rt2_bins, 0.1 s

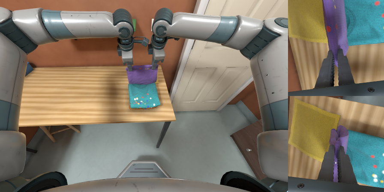R 665 -60 224, 37 4 -93, -92 -11 -38, 8. L 649 83 224, 37 4 -93, -92 -10 -38, 8. Base. Head 0 49. Camera 135 0 556, 66 0 -75, 0 -100 0

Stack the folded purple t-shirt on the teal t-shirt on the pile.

0 122 127 128 129 127 128 241 122 127 127 129 127 128 246 128 128 128 128 128
